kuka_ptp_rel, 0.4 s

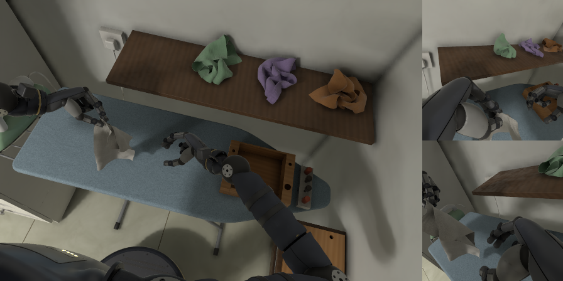R joints 35 61 -58 114 102 -27 21, 444 -101 1088, -27 78 -57, 95 33 0, 40, tips 15 19 124, 24 74 126, 6 74 125, -10 40 66, -22 39 59. L joints 43 56 -47 128 64 -51 69, 457 74 1182, -13 -71 -70, -99 16 3, 0, tips 15 -34 125, 22 -48 125, 7 -47 125, -10 -43 56, -22 -42 51. Torso joints 868. Base. Camera 120 -253 1833, 47 5 -88, 22 -97 7

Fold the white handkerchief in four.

R: PTP_REL {A1 -0.75, A2 -0.40, A3 -0.27, A4 -0.25, A5 -0.85, A6 1.54, A7 0.45}
R: GRIP(39.9)
L: PTP_REL {A1 3.52, A2 -3.73, A3 -1.27, A4 4.10, A5 -11.35, A6 -14.77, A7 14.65}
